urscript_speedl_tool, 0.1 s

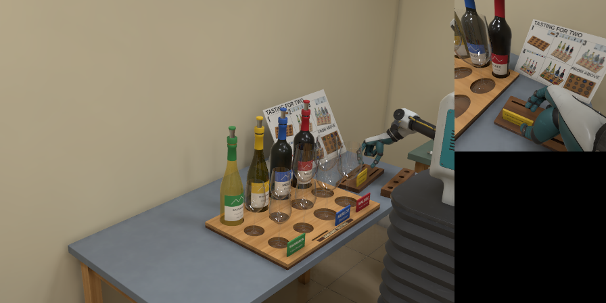R 552 894 1999, -29 91 -29, -79 -5 62, 32, tips 15 23 124, 24 70 125, 6 70 125, -10 40 66, -22 39 59. Base. Camera 989, 0 39 92, 100 0 0

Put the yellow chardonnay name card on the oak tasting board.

speedl(in_tool([-0.007, 0.000, 0.024, 0.00, 0.00, 0.00]), a=5)
rq_move(171)
set_thumb([0.000, 0.000, 0.000])
set_index([0.000, 0.000, 0.000])
set_middle([0.000, 0.000, 0.000])
set_ring([0.000, 0.000, 0.000])
set_little([0.000, 0.000, 0.000])
set_base([0.000, 0.000, 0.00])
